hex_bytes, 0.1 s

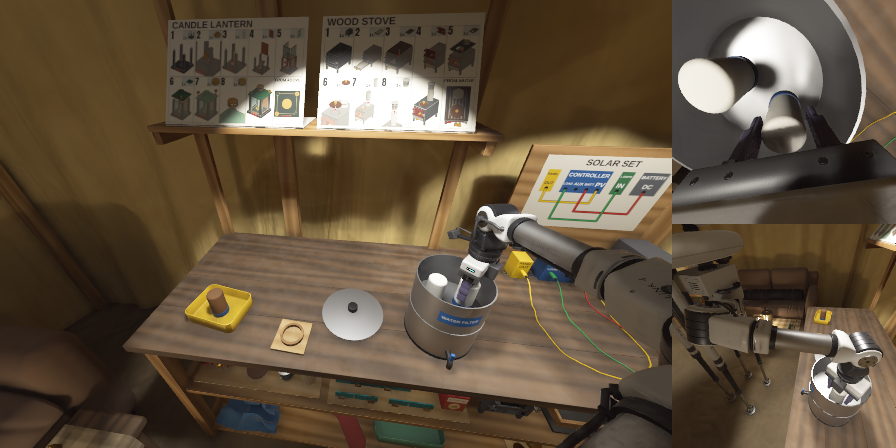R 355 498 451, -1 100 -1, 74 1 67, 58. Base. Camera 677, 0 54 84, 100 0 0

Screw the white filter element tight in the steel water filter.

7FC8038038047F855D794800800800
